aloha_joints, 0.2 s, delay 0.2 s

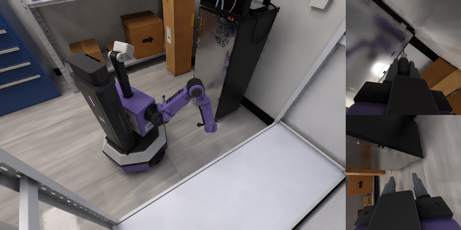R joints 145 25 -45 123 -100 76 57, 440 -445 294, 80 32 -50, -21 -64 -74, 47. L joints 34 20 99 72 -88 49 140, 593 0 109, 92 -38 -4, 33 84 -43, 29. Torso joints 97. Base. Camera -403 -727 1312, 51 41 -76, 60 -80 -3
[0.601, 0.357, 1.720, 1.257, -1.540, 0.849, 2.435, 0.31, 2.533, 0.434, -0.782, 2.148, -1.749, 1.324, 1.000, 0.50, 0.097, 0.000, 0.000, 0.000]

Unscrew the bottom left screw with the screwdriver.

[0.605, 0.362, 1.712, 1.265, -1.536, 0.860, 2.615, 0.21, 2.536, 0.432, -0.784, 2.149, -1.751, 1.325, 1.002, 0.50, 0.096, 0.000, 0.000, 0.000]
